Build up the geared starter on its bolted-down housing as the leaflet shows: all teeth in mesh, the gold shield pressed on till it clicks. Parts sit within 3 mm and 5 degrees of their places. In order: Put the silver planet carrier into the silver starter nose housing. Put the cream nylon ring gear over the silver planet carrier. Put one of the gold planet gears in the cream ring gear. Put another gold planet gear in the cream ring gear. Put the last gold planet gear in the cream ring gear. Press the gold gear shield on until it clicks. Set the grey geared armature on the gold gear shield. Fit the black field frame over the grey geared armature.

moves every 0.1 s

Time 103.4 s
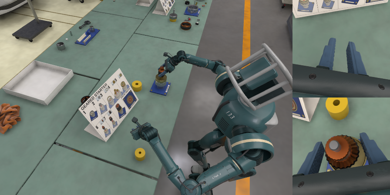C549 R526751529432573500501500600066e634735526 L484749405462572558584500554021e547725313

R501501500
R505497500 L502498495
R511492500 L505495489500499500500
R521483499 L509490479501498501500
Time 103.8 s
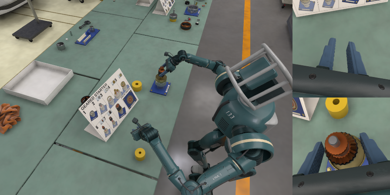C549 R528750529432573500501500600066e636736526 L485748402462572558583500555021e548725311

R527474500 L513485470501498501500
R524466500 L516482462501497501500
R516463499 L518481458501497500500
R508470499 L518480456501497500500
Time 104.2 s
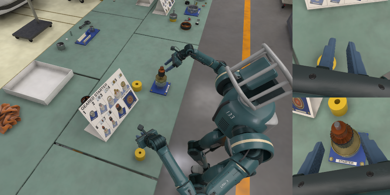C549 R538736529432573501501500600066e639736525 L491741387458570558581500559021e556722296

R502480500 L518479456500496501500
R500491500 L519480456500496501500
L518480456501497500500
L518480456501497500500
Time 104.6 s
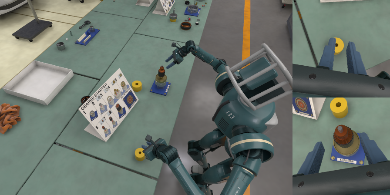C549 R538731529432573501501500600066e637733527 L499732368454569556577500563021e570716281

L518479456501497501500
L518479456501497501500
L518480457501497501500
L516481461501497501500
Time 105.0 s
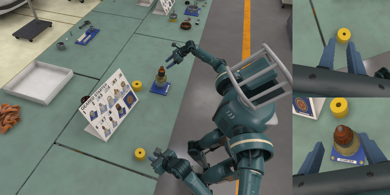C549 R538731529432573500501500600066e637733527 L507723348450568555574500567021e588708270

L514484466501497500500
L510488475
L506493485500499500500
L502497493
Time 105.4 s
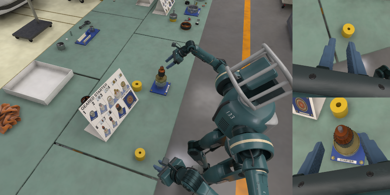C549 R538731529432573500501500600066e637733527 L512718337449567554572500569021e600701267

hold
hold
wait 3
R500500501
hold
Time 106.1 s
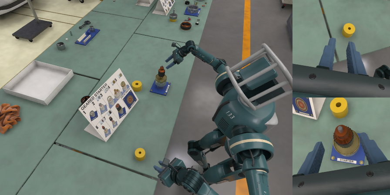C549 R538731529432573501501500600066e637733527 L512717337449567553572500569021e600701267

hold
hold
B500500499
B501501494
B502502488
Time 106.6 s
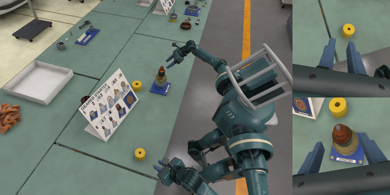C549 R540731530432573501502500600066e638733527 L511717338449567554573500569021e599701267

B503502481
B504503475
B505503468
B506504462
